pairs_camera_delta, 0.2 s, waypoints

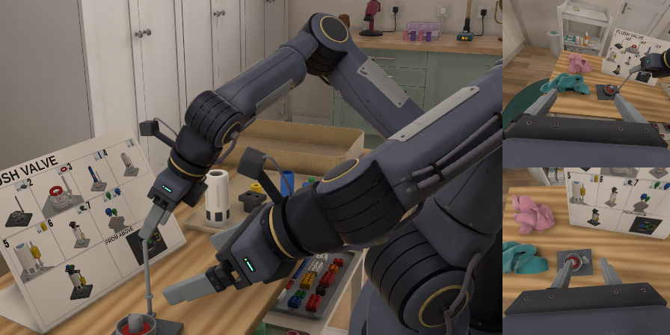R -164 96 1067, -47 77 43, 29 -33 90, 52. L -61 117 752, -76 37 53, 39 -40 83, 110. Base. Camera 670, -1 -94 -35

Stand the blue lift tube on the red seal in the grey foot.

R: position x=+30 y=-16 z=+48 rotation rx=+0.1 ry=+5.3 rz=+1.3 | L: position x=+0 y=+0 z=+0 | base forward=+0 left=+0 turn_left=+0.0
